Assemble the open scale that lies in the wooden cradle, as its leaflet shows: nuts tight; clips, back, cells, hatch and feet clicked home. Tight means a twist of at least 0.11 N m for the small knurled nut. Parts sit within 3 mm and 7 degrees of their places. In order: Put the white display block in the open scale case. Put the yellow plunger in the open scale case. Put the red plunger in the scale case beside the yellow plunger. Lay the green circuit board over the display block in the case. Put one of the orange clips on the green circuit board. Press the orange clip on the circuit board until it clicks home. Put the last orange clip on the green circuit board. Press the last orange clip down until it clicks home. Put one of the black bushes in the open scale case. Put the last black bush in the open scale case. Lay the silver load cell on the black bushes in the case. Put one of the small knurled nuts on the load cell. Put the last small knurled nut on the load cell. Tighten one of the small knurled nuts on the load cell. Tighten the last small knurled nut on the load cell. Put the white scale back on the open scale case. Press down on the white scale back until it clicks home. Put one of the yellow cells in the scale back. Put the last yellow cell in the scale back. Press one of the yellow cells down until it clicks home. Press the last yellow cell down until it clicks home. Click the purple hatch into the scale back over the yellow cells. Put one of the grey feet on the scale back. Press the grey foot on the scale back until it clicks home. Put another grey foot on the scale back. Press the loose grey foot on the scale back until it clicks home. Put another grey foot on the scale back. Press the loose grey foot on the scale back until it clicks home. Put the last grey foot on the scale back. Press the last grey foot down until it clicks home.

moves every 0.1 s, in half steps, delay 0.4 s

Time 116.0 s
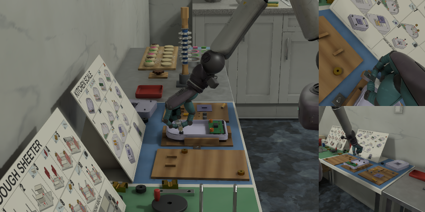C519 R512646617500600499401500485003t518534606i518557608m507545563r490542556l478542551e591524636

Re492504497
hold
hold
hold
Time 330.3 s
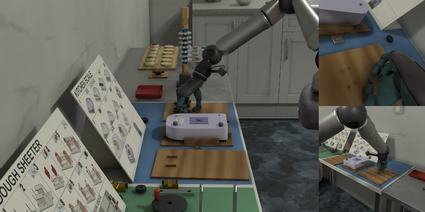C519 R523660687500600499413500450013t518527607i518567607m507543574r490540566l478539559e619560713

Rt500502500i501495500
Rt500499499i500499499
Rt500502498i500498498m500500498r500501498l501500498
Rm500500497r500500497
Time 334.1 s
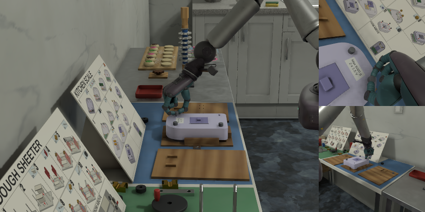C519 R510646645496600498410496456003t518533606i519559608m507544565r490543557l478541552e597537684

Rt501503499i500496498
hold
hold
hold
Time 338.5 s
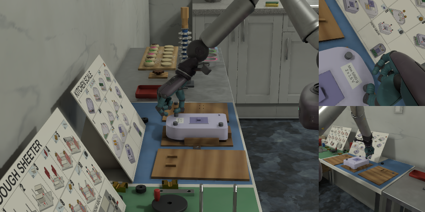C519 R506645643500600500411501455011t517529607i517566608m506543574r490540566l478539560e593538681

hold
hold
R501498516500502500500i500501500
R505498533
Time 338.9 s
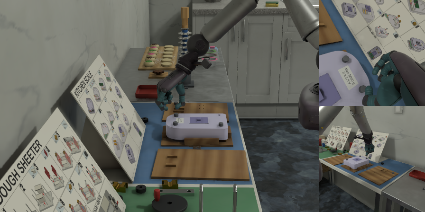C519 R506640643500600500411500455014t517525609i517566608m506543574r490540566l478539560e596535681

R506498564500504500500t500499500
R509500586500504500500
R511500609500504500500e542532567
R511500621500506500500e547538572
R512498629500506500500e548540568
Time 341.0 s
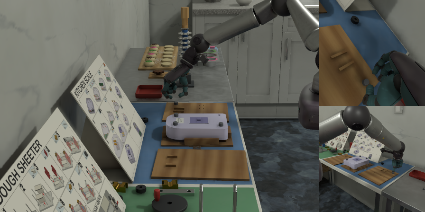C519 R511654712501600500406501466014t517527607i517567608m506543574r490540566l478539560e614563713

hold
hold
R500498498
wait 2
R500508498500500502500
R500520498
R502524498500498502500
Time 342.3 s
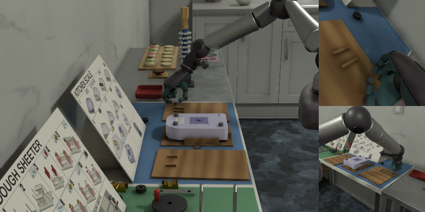C519 R511659711500600500406500466014t517527607i517567608m506543574r490540566l478539560e613566714

hold
Ri500495500
Rt500502500i500495501
hold
Rt500502500i501495500
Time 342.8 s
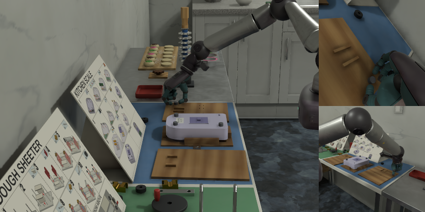C519 R511660711500600500406500465012t517528607i518566608m506543574r490540566l478539560e613567714

Rt500499500i500499500
Rt500501498i500498498m500500499r500500499l501500499
Rt500503498i500498498m500500497r500500497l501500497
Rt501504498i501497499
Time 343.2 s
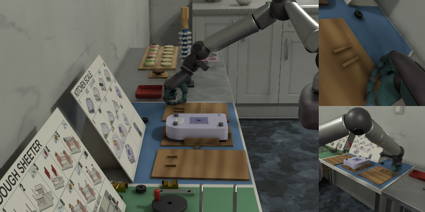C519 R511660711500600500406500465005t518532607i518560608m506543574r490540566l478539560e613567714

Rm500500497r500500497l501500497
Ri500497500m500500497r500500497l501500497
R500498500t500502499i500496499m500500497
R500494500m500500497r500500497l500501498
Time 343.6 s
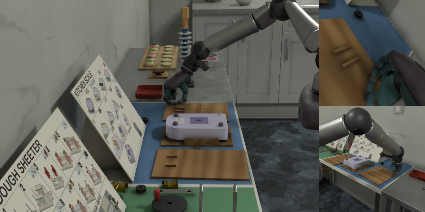C519 R511660711500600500406500465004t518532606i518559607m506543573r490540565l479539558e613567714

R500478498
R503456496m500500497r499501498l500501499
R508432485500502500500
R517416468
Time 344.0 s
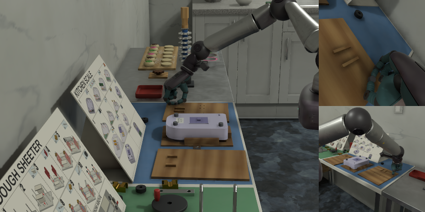C519 R511660711500600500406500465003t518533606i518559607m506543569r491540561l480539555e613567714

R532418440500504502500t499502499m500501499r500501499l500501499e539426472
R549434411500506502500
R560458390498508502500
R568480377498508502500
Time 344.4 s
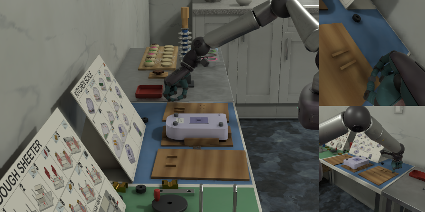C519 R511655711500600500406500465003t518533606i518559608m506543565r490541559l479540553e614563713

R571494372498508502500
R571498370500508502500
R572500368500508502500
R572500368500508502500
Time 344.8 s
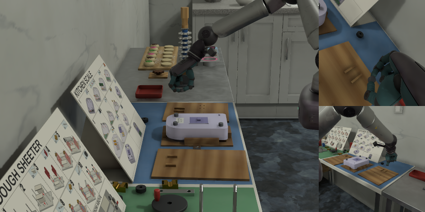C519 R518643698499600500405499468003t518533606i518559608m506544564r490541558l479541552e621549707

R571500370498508502500
R573500372498510502500
R568502381500508502500
R559506394500506502500
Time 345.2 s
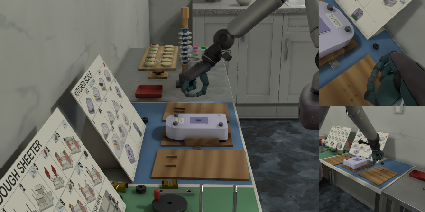C519 R529642677497600500404497473003t518533606i518559608m506544564r490541558l479541552e624535695

R545510422500504502500
R528516452
R516516476
hold
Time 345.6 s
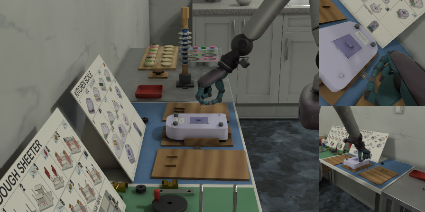C519 R540642655496600499403496478003t518533606i518559608m506544564r490541558l479541552e622523678

hold
R502500500500502500500
hold
hold
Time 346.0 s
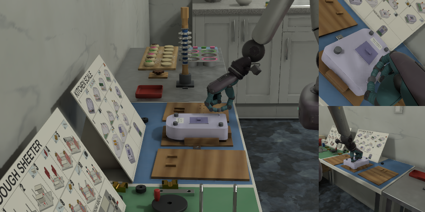C519 R546644645495600499402495480003t518533606i518559608m506544564r490541558l479541552e618519669

hold
R502500500
R502502500498498502500
R502504500
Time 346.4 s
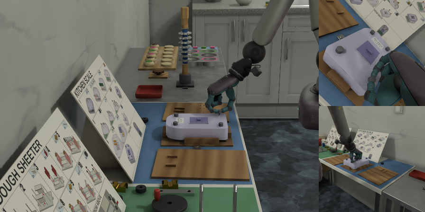C519 R546645644495600499402495480003t518533606i518559608m506544564r490541558l479541552e617519668

R502506500
R502506500
R502506500
R502506500
R502506500
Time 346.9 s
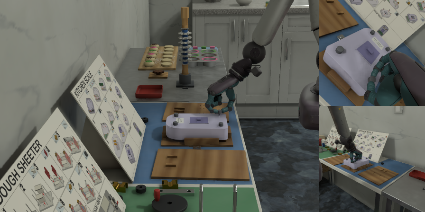C519 R546646644495600498402495480003t518533606i518559608m506544564r490541558l479541552e617520670

hold
hold
hold
hold
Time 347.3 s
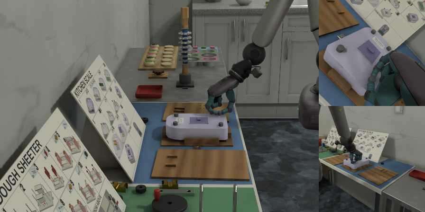C519 R546647644495600498402494480003t518533606i518559608m506544564r490541558l479541552e616520670

hold
hold
R502500500
Rt501501499i501495497r500501499
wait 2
Rt500501500i501498499
R504498501t499500500i500500501r500499500
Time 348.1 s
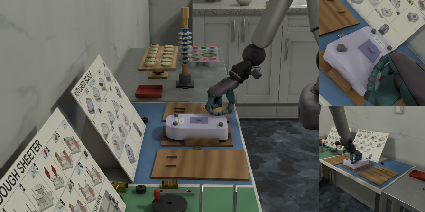C519 R546647644495600498402494480003t518533606i518559608m506544564r490541558l479541552e615521671

Rt499498500i499502500
Rt499496500i499504500
Rt500494501i499506499m500500502r500500502l500500502
Rt500496500i499506500m500499506l500499502
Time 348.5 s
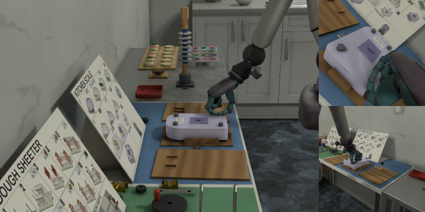C519 R546647644495600498402494480003t518533606i518559607m506544564r490542557l479541552e615521671

Rt500499500i500503500m500499507r500499505l501497503
Rm500500506r500500504l501498503
Rm500500504r500500504l500499503
R500498500r500500503l500500502
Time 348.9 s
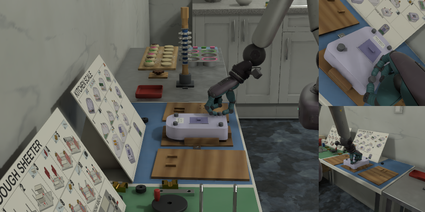C519 R546647644495600498402494480010t517529606i518563608m506544565r490541558l479541553e616521671

R500494500l500500502
R502486500m500500501r500500502
R502480500l500500501
R498476500l500500501
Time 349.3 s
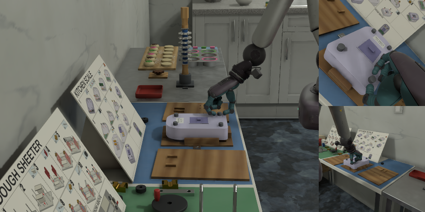C519 R546647645495600498402494480012t517528606i518567608m506543573r490541563l479539557e616521671

R488480498503500496500
R474486496504500490500
R471494493504500490500
R479500495503500492500
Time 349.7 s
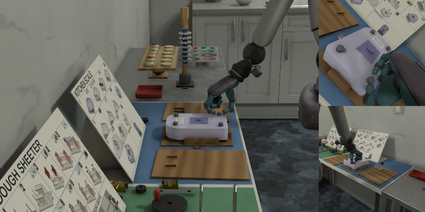C519 R546646645495600498402494480012t517528607i518567608m506543574r490541566l479539559e617520670

R490506498
R498510500
R502514500
R502518500
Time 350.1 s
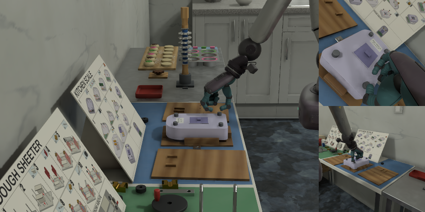C519 R543643644498600500402498480012t517528606i518567608m506543574r490541566l478539559e617518666

R502520500
R502524500
R502528500
R500532500t501498504
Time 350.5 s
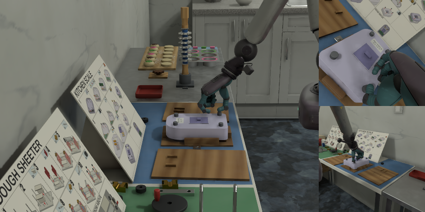C519 R542645644500600501402500480012t517528606i518567608m506543574r490541566l478539559e614519665

R500534500
Rt501496507
R496518499t501495508
R496496499t501494510
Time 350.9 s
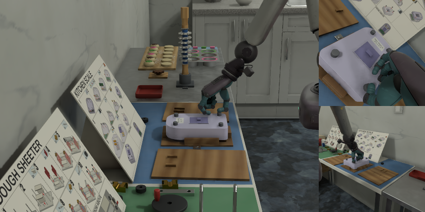C519 R542646644500600501402501480010t517530603i518567608m506543574r490541566l478539559e612519665

R496476497t501493510
R500464498t501494508
R504462499
Rt500500499
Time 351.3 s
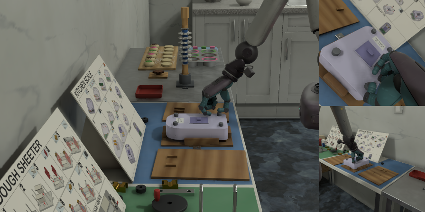C519 R543647644501600501402501480009t517531601i518567608m506543574r490541566l478539559e611519665

Rt500503496
hold
hold
R502498500
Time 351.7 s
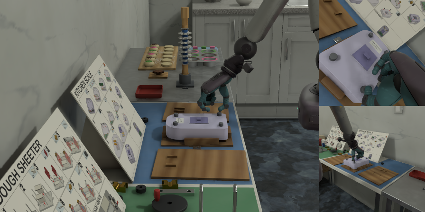C519 R542642644501600501402501480016t518524611i518567608m506543574r490541566l478539559e617518664

R502496500t499494500i499506500
R502482500t496485506i497516506
R502466500
R504436501t498491504
R510416502
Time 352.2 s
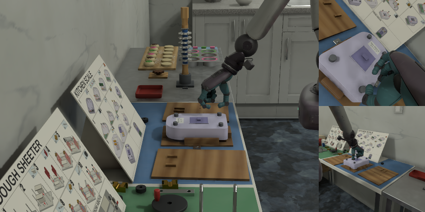C519 R542641644500600501402500480013t518527607i518567608m506543574r490541566l478539559e618517663

R518416501
R526428500
R533444497
R547462497
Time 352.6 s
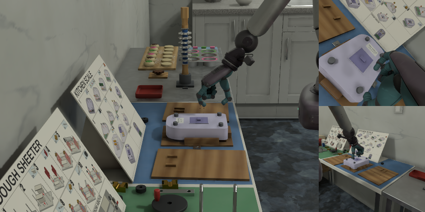C519 R542636644500600501402500480035t515513613i515582614m506543574r490541566l478539559e623516663

R559478497e579506498
R561490498e574510508
R555494499
R536496500
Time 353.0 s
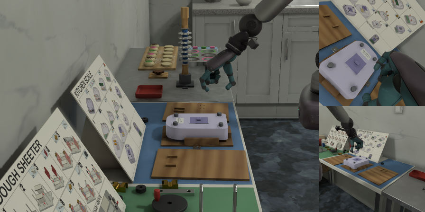C519 R545623644500600501402500480036t515512613i515582614m506543574r490541566l478539559e638513658

hold
hold
hold
hold
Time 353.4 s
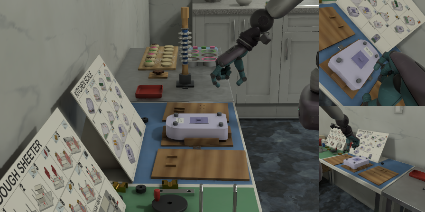C519 R555620643500600501402500480036t515512613i515582614m506543574r490541566l478539559e650514658

hold
hold
hold
hold
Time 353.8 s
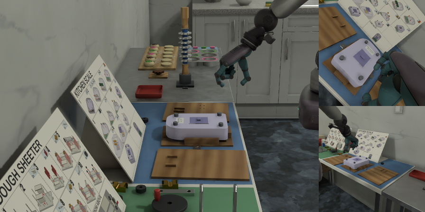C519 R557620643500600501402500480036t515512613i515582614m506543574r490541566l478539559e653515659

hold
R502500500
hold
hold
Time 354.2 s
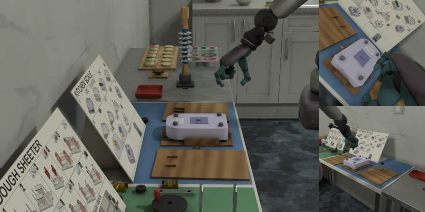C519 R557620643500600501402500480036t515512613i515582614m506543574r490541566l478539559e653515659

hold
hold
hold
hold
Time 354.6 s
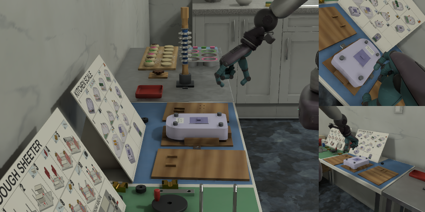C519 R557620643500600501402500480036t515512613i515582614m506543574r490541566l478539559e653515659

done
